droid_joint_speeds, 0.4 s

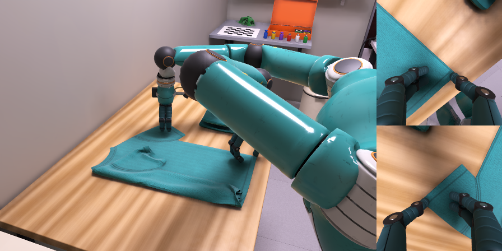R joints 101 61 -61 77 84 -92 -73, 620 -249 24, 1 -1 -100, -38 93 -1, 38, tips 0 -28 145, 12 27 147, -12 27 147. L joints 140 10 -94 93 -75 68 -29, 318 -182 22, 0 -1 -100, -74 -67 0, 40, tips 0 29 146, 12 -28 147, -12 -28 146. Torso joints 336. Base. Camera 213 616 572, 30 -81 -50, -93 -36 2

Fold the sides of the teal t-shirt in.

[-0.02, -0.01, 0.00, -0.01, -0.01, 0.02, 0.00, 0.70, 0.000, 0.000, 0.000, 0.000, 0.000, 0.000, 0.000, 0.000, 0.000, -0.02, -0.01, -0.02, -0.01, -0.02, -0.02, 0.00, 0.68, 0.000, 0.000, -0.003, 0.000, 0.000, 0.000, 0.000, -0.002, 0.002, 0.000, 0.000, 0.000, 0.000]
